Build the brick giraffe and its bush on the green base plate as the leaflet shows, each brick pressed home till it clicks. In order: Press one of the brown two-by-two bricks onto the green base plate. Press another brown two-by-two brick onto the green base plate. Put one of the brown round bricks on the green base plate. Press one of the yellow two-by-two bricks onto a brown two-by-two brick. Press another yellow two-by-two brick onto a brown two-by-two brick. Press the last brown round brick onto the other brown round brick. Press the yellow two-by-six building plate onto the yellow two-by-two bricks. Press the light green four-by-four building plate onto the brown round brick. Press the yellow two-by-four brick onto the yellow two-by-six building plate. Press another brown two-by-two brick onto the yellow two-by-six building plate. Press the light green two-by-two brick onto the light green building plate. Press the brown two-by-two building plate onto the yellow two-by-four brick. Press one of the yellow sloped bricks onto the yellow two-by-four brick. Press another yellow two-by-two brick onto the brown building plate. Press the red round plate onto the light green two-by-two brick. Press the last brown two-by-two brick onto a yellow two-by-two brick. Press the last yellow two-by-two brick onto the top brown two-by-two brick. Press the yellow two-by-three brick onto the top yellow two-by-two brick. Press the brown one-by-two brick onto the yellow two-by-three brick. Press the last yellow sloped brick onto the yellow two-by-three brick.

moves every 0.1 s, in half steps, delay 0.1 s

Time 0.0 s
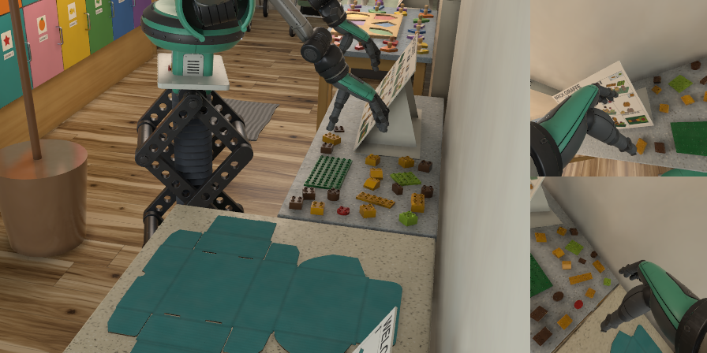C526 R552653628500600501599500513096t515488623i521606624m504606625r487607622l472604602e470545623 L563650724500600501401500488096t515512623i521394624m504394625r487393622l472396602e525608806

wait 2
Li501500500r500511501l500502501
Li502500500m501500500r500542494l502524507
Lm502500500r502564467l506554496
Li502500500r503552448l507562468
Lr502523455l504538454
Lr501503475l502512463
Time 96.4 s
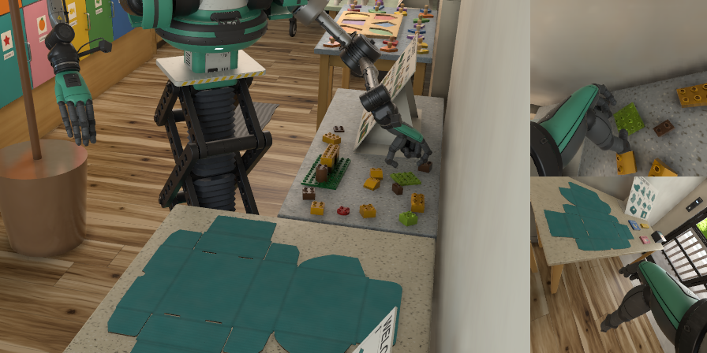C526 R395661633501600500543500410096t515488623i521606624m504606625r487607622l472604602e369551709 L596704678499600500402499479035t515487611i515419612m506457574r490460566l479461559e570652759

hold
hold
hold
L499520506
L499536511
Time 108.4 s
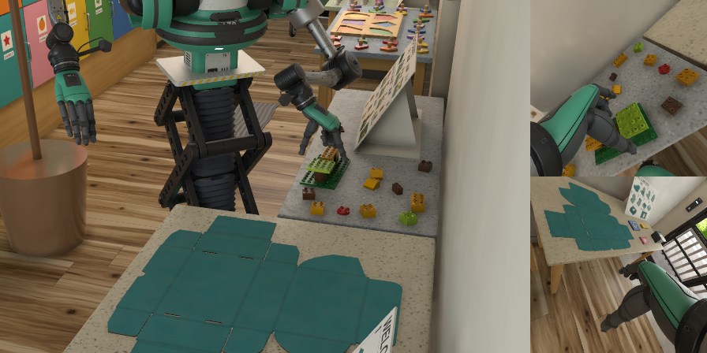C526 R395661633501600500543500410096t515488623i521606624m504606625r487607622l472604602e369550708 L539694675500600500405500532071t516511623i515394624m507457574r490460566l479461559e558661756

hold
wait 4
L519492490t500492502i500502501
L542488475500498500500t500486502i500508502
L568492461500496500500t500483501i500511501
L586498450500496500500t499488500i499512501
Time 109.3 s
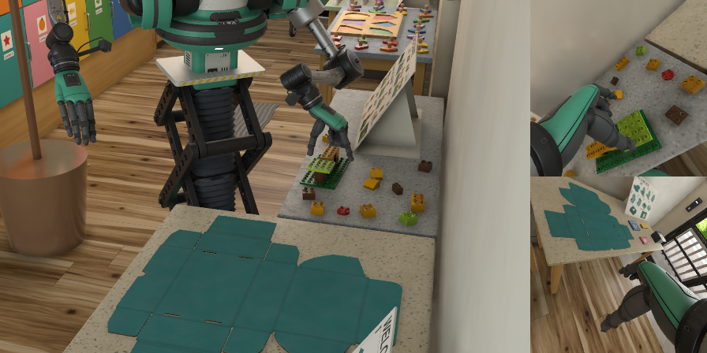C526 R395661633501600500543500410096t515488623i521606624m504606625r487607622l472604602e369550708 L545693671500600500405500531059t516502625i515399625m507457574r490460566l479461559e559660755

L597502442500494500500t499489500i499512500
L600504442499492502500t500494500i500512500e516474472
L600504442497492501500t500492500i500504500e514472467
L600504442498492499500t501484499i501512500m500500498r500500498l500500498
L597506442498494499500t500499500i500503500m499500500r499500500l501500500
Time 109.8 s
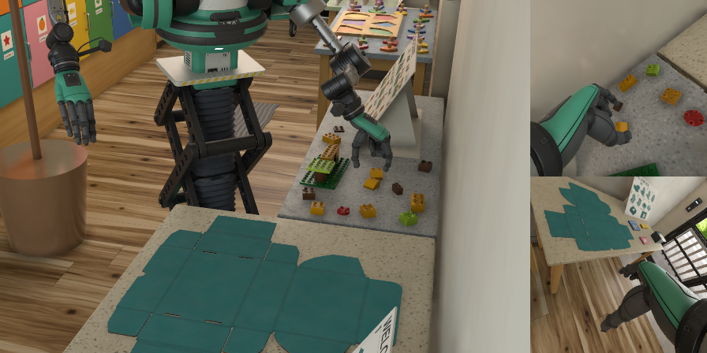C526 R395661633501600500543500410096t515488623i521606624m504606625r487607622l472604602e369550708 L571694656500600501403500525037t515487624i515415625m507457574r490460566l479461559e562654748

L597506442498494499500t500494499i501510499m500500499r500500499l500500499
L592510447498494499500t500508500i500497500m500500501r500500501l500500501
L579516453497496498500
L554526469497496498500
L529530485
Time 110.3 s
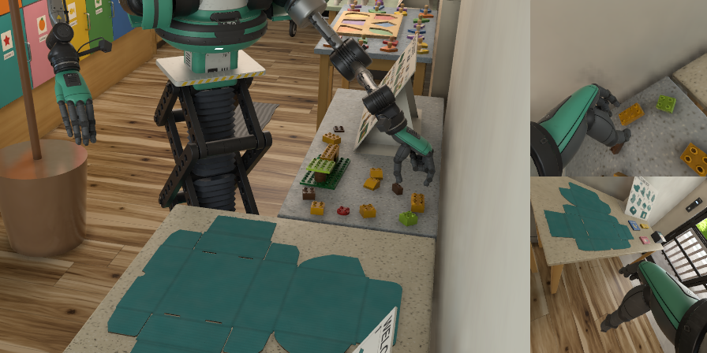C526 R395661633501600500543500410096t515488623i521606624m504606625r487607622l472604602e369550708 L594698643499600501402499521034t516487624i515419626m506457574r490460566l478461559e561647734

L511520493
hold
hold
hold
L502520504t500496500i500503500
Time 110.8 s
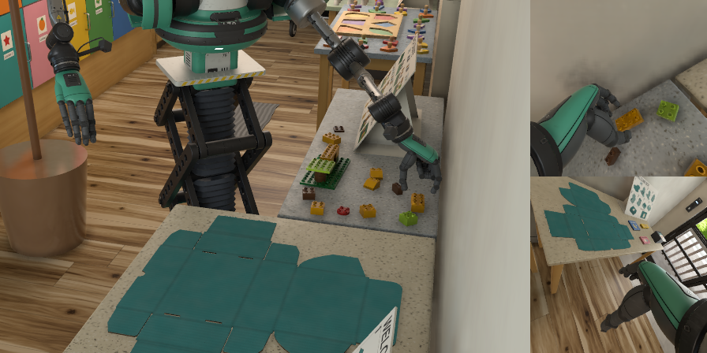C526 R395661633501600500543500410096t515488623i521606624m504606625r487607622l472604602e369550708 L596701641500600500402500520036t515488624i515418626m506457574r490460566l478461559e559645731

L506538506t500494500i500505500
L504544505
L502536501t500496500i500505500
L501524503t500496500i500505500
L499510502i500506500
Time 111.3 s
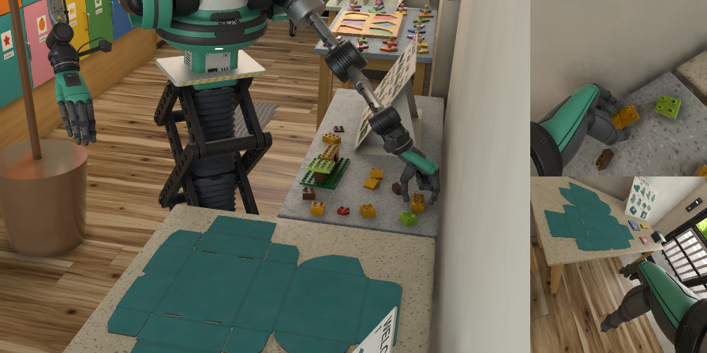C526 R395661633501600500543500410096t515488623i521606624m504606625r487607622l472604602e369550708 L597709642500600500402500520028t516483624i515423626m506457574r490460566l478461559e557647731

L500502500t500497500i500506500
Lt500497500i500506500
Lt499496500i499506500
Lt499496500i500506500
Lt499496500i500506500
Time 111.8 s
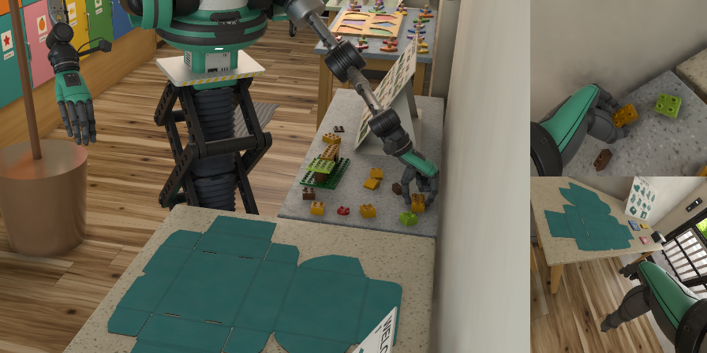C526 R395661633501600500543500410096t515488623i521606624m504606625r487607622l472604602e369550708 L597711642500600500402500520018t515478624i515432626m506457574r490460566l478461559e557647731

Lt500495499i501507498
L500496500t502483496i503518494m500500497r500500498l501500498
L499476502t503472490i505528488r500500497
L494452506t503469489i505529487m500500497l501500497
L477442528500502500500t503468489i505530487m500500497r500500497e534506542
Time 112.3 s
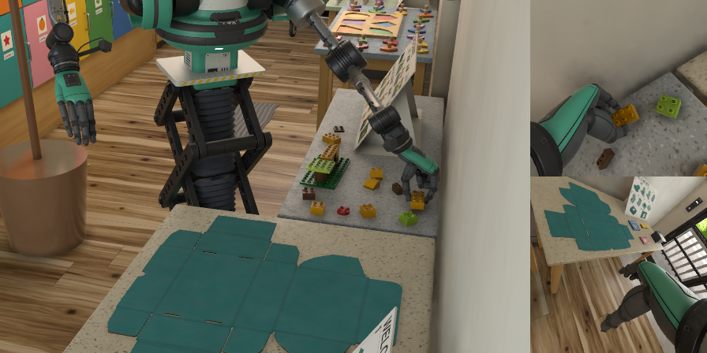C526 R395661633501600500543500410096t515488623i521606624m504606625r487607622l472604602e369550708 L597707642500600500402500520015t515476624i515436625m507457572r490460564l479461558e557647731

L458446554500504500500m500500497r500500497l501500498
L442458573502506501500m500500497r500500497l501500498
L434468580502506501500t504469489m500500497r500500497l500500498
L431476581501506503500
L431480581501506503500m500500497r500499497l500500498
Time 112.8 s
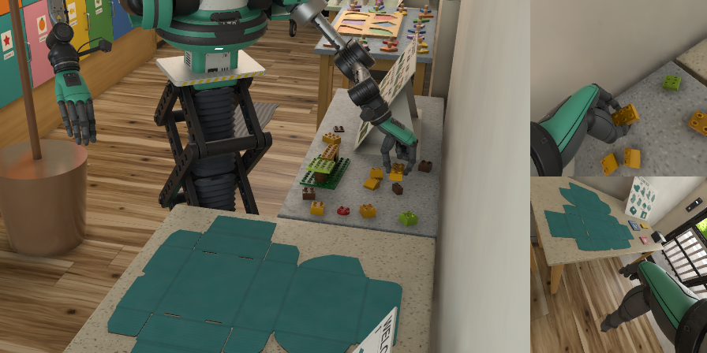C526 R395661633501600500543500410096t515488623i521606624m504606625r487607622l472604602e369550708 L584695658501600499403501524015t515476624i516436625m507457567r490460560l479461554e565652748

L432482583502506501500e518506570
L432482583502506501500t505469489m500500497l500499498e517500567
L432482583501506503500e512498564
L430480582501508503500m500499498r499499499
L430482582
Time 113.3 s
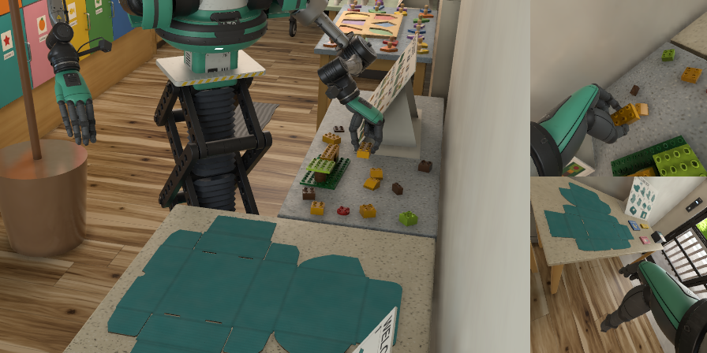C526 R395661633501600500543500410096t515488623i521606624m504606625r487607622l472604602e369550708 L567691678500600498404500529015t516476624i516436625m507457564r491459557l479460552e570653767

L431484581502506501500m500498499l500499499
L437490575r500499499
L446498566502504501500
L463514546e500496528
L479524525
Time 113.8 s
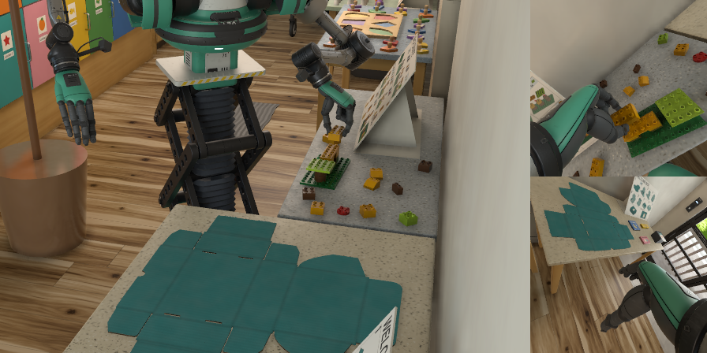C526 R395661633501600500543500410096t515488623i521606624m504606625r487607622l472604602e369550708 L549687699499600498406500534016t516476624i516436625m507455562r490458556l478459551e570653781

L492518509
hold
hold
hold
L501514498503498499500
L499528497504496500500
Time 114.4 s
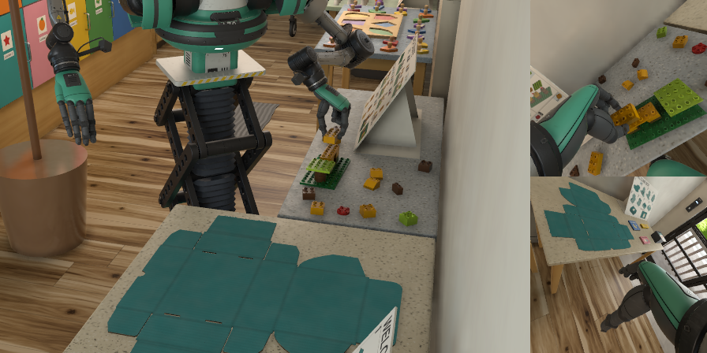C526 R395661633501600500543500410096t515488623i521606624m504606625r487607622l472604602e369550708 L548690701499600498406500534016t516476624i516436625m507454562r490458556l478459551e570653783

L499528497
L500520500
L502516501
L500512500
L500506500
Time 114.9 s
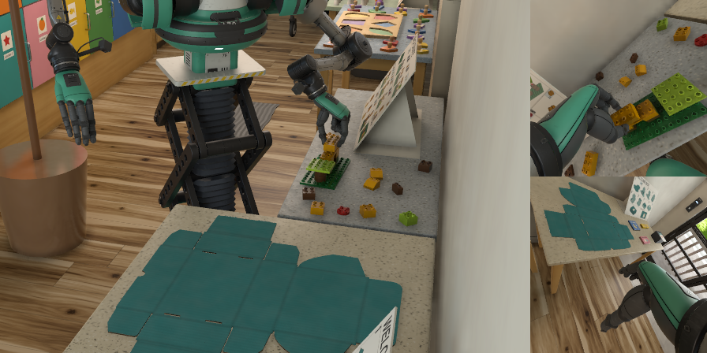C526 R395661633501600500543500410096t515488623i521606624m504606625r487607622l472604602e369550708 L548697701499600500405499532016t516476624i516436625m507454562r490458556l478459551e568654783

hold
hold
L500500500
L499494502
L497494501501498498500t505469489r500499500l500499500
hold
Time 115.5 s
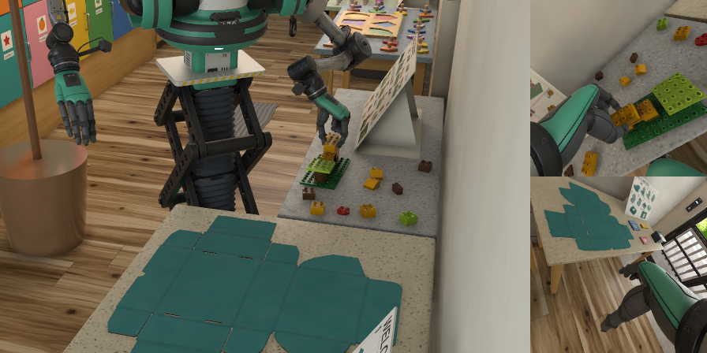C526 R395661633501600500543500410096t515488623i521606624m504606625r487607622l472604602e369550708 L548696701499600500405499532016t516476624i516436625m507454562r490458556l478459551e568654783

L498502499
L500504500
L500506500
L500506500
hold
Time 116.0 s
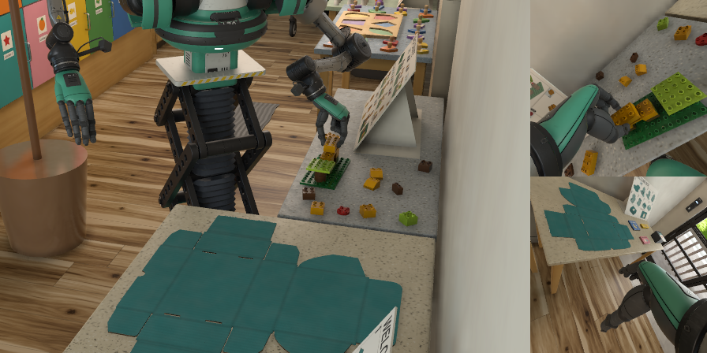C526 R395661633501600500543500410096t515488623i521606624m504606625r487607622l472604602e369550708 L547697701500600500405500531016t518476624i516436625m507454562r490457556l478458551e568655782

hold
L500500500
L502494501
L502494501501508498500
L502496501501514498500
L501502503
